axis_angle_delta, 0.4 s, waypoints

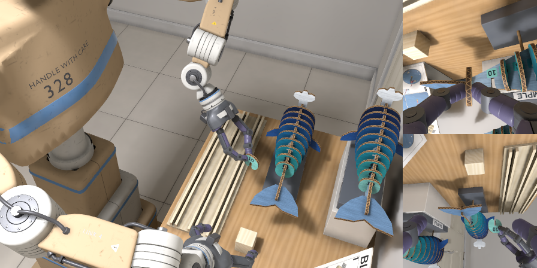R 543 -160 208, 11 74 -67, -99 15 0, 89, tips 0 -53 146, 0 53 146. L 482 112 163, 68 -22 -70, 30 95 -1, 0, tips 0 8 146, 0 -9 146. Base. Camera 678 -601 1007, -28 63 -73, 91 41 0

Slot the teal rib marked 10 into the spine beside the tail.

right position: 0.0 -0.1 0.0; rotation: 0.98 0.08 0.20 0.1; gripper: 8.9; thumb: 0.0 0.0 0.0; index: 0.0 0.0 0.0
left position: 8.1 0.7 1.6; rotation: 0.01 0.01 1.00 22.8; thumb: 0.0 -1.3 -0.6; index: 0.0 1.9 -0.9
base: 0.0 0.0 0.0
